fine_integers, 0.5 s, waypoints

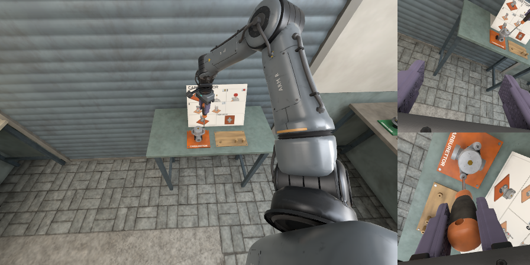R 419 -639 288, 0 0 -100, 89 -46 0, 33. L 547 244 499, 24 -82 -53, -85 -44 30, 94. Base. Head -65 52. Camera 191 -68 862, 26 -56 -79, -91 -42 0
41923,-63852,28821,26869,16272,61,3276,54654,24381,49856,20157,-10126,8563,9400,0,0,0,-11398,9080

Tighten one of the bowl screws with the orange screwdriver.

41923,-63852,28621,31399,-403,40,2339,54637,24442,49793,20157,-10127,8561,9400,10,6,3,-11378,9082
